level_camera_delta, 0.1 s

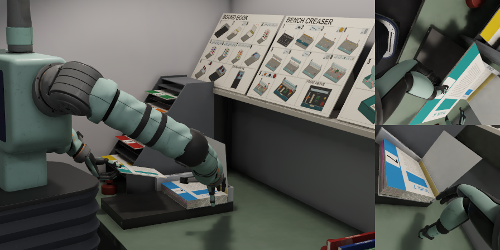R 95 599 1781, 11 94 32, 31 -34 89, 69, tips 13 -2 105, 18 80 105, 3 80 105. L -224 529 1853, 97 5 24, 5 -100 2, 0, tips 13 -34 104, 16 -45 104, 4 -44 104. Base. Camera 1507, 0 20 98, 100 0 0

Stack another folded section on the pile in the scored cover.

R500499500500500500501t500500500i500500500m500500500 L543508500500493502500t504472485i501515492m500508496
